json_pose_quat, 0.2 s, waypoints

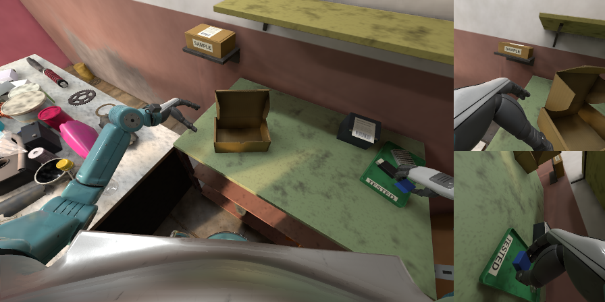R 356 -565 872, 22 -40 -89, 87 49 0, 29, tips 16 23 125, 21 67 126, 4 68 125. L 547 152 931, 10 -78 -62, -99 -11 -2, 96, tips 15 12 123, 21 -101 126, 4 -106 125. Base. Head 4 57. Camera 141 5 1340, 54 4 -84, 7 -100 0
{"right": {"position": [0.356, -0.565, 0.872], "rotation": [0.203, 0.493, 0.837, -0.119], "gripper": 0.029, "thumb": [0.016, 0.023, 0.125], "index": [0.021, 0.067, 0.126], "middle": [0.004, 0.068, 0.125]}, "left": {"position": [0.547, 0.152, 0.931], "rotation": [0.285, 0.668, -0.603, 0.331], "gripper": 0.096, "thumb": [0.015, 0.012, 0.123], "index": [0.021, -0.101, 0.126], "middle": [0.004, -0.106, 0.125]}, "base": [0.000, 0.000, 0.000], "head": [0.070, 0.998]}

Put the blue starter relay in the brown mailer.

{"right": {"position": [0.384, -0.493, 0.880], "rotation": [0.222, 0.413, 0.877, -0.099], "gripper": 0.014, "thumb": [0.016, 0.037, 0.122], "index": [0.020, 0.057, 0.123], "middle": [0.004, 0.062, 0.124]}, "left": {"position": [0.547, 0.151, 0.931], "index": [0.021, -0.106, 0.124]}, "head": [0.066, 0.999]}
